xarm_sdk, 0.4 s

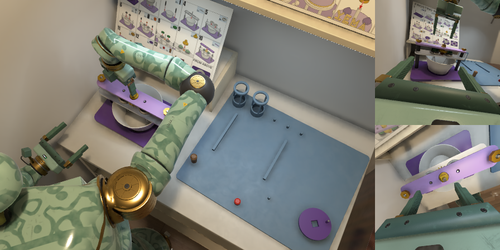R 489 -275 1053, 1 0 -100, -86 -51 -1, 81. L 391 -64 979, 48 -88 4, -88 -48 -1, 110. Base. Camera -190 -333 2025, 43 -9 -90, -29 -96 -4
right.set_servo_cartesian([488.8, -275.5, 1053.2, -179.6, -0.3, -59.2])
right.set_gripper_position(627)
left.set_servo_cartesian([390.7, -63.6, 979.0, -10.9, -87.5, 129.5])
left.set_gripper_position(850)
base.move(0.0, 0.0, 0.0)

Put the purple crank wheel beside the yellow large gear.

right.set_servo_cartesian([410.0, -337.7, 1053.1, -180.2, 0.0, -59.2])
right.set_gripper_position(850)
left.set_servo_cartesian([390.7, -63.7, 979.0, -11.0, -87.5, 129.7])
